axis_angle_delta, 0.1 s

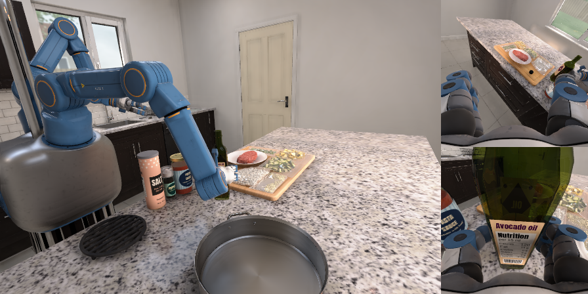R 332 -531 105, 83 50 -26, 52 -85 0, 49, tips 0 -35 115, 15 36 117, -15 36 117. L 417 19 320, 60 -73 -32, -65 -68 33, 115, tips 0 72 116, 15 -71 117, -15 -71 117. Camera -247 -989 420, 76 59 -29, 59 -80 -7

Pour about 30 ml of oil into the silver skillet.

right position: -0.1 0.0 0.3; rotation: -0.14 0.14 -0.98 0.1; gripper: 3.4; thumb: 0.0 2.3 -1.0; index: 0.0 -2.0 -0.7; middle: 0.0 -2.0 -0.7
left position: 0.0 0.0 0.0
